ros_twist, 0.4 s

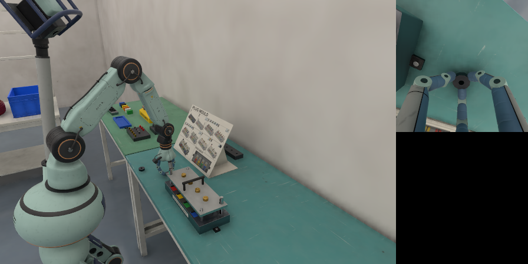R 414 74 16, 1 0 -100, 0 100 0, 27, tips 0 -22 146, 18 10 146, -19 11 146. Base. Camera -20 -1075 765, 44 81 -39, 88 -48 -2

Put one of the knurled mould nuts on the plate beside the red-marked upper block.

twist: {linear: {x: 0.009, y: -0.016, z: 0.074}, angular: {x: 0.00, y: 0.00, z: 0.15}}
gripper: {position: 0.012}
thumb: {thumb_x: 0.000, thumb_y: 0.000, thumb_z: 0.000}
index: {index_x: 0.000, index_y: 0.000, index_z: 0.000}
middle: {middle_x: 0.000, middle_y: 0.000, middle_z: 0.000}
cmd_vel: {linear: {x: 0.000, y: 0.000}, angular: {z: 0.000}}
